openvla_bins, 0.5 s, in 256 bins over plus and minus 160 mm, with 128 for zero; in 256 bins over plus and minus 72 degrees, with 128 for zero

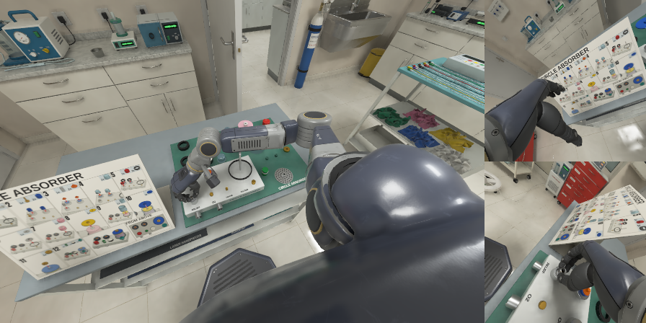R -182 123 575, 3 61 79, -91 34 -23, 8, tips 15 35 124, 23 58 125, 6 57 125, -10 42 56, -22 42 51. L -464 198 252, 0 59 81, 50 70 -51, 96, tips 15 12 123, 21 -106 124, 4 -106 125, -13 -107 122, -28 -104 102. Base. Head -30 54. Camera 630, 0 -59 -81

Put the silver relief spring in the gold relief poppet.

128 129 130 128 128 128 0 127 124 130 129 130 129 128 130 129 128 128 128 128 128 128 128 128 128 128 128 128 255 128 128 128 128 128 128 128 128 128 128 128 128 128 128 128 128 128 128 128 128
